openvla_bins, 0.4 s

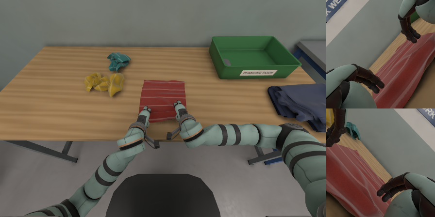R 66 20 595, -6 15 99, -12 -98 14, 50, tips 13 8 104, 18 71 105, 3 71 105. L -70 46 577, 5 15 99, -9 99 -14, 49, tips 12 -9 104, 17 -70 105, 3 -71 105. Base. Head 0 48. Camera 534, 0 -55 -84

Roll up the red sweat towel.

121 118 126 129 120 116 160 128 128 128 128 128 128 128 128 128 128 128 128 128 128 128 155 128 128 128 128 128 128 128 128 128 128 128 128 128 128
